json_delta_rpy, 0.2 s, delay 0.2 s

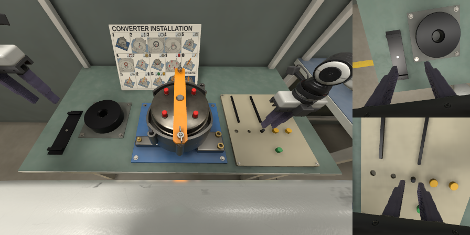R 399 -375 64, -1 1 -100, 0 -100 -1, 28. L 425 437 192, 0 0 -100, -1 -100 0, 60. Base. Head 0 57. Camera 140 0 520, 54 0 -84, 0 -100 0

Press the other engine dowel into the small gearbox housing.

{"right": {"position": {"x": -0.3, "y": -0.4, "z": -0.6}}}
